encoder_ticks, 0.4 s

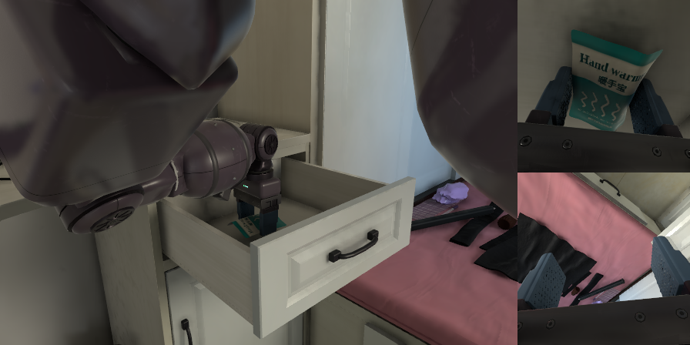R joints 83 67 -40 143 -97 105 -90, 518 -167 283, 0 0 -100, 0 100 0, 94. L joints 61 49 -26 91 49 -93 -12, 714 285 37, -1 2 -100, 73 69 1, 63. Torso joints 73. Camera -1 214 369, 95 9 -30, 8 -100 -3
2996,2811,1592,3670,949,3244,1018,94,2738,2605,1749,3082,2605,995,1912,63,73

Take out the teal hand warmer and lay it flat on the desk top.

2996,2811,1591,3670,948,3244,1018,94,2745,2618,1762,3113,2623,962,1924,63,73
